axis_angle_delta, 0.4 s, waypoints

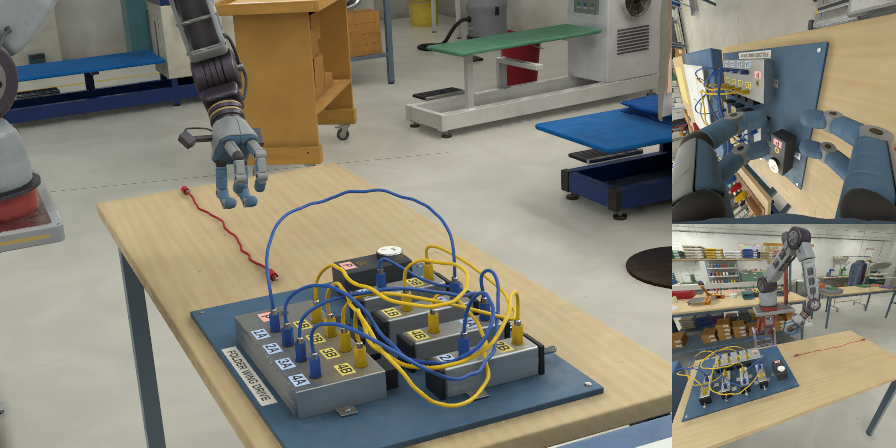R 586 23 157, -6 -69 -73, -11 73 -68, 32, tips 18 -24 131, 18 24 131, -18 24 130, -18 -24 131. Base. Camera 151 -1615 661, 32 89 -31, 93 -36 -7

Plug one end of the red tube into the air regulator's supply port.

position: 1.6 2.3 -1.6; rotation: 0.01 0.68 0.73 33.4; gripper: 3.2; thumb: 0.0 0.0 0.1; index: 0.0 0.0 0.0; middle: 0.0 0.0 0.0; ring: 0.0 0.0 0.0
base: 0.0 0.0 0.0
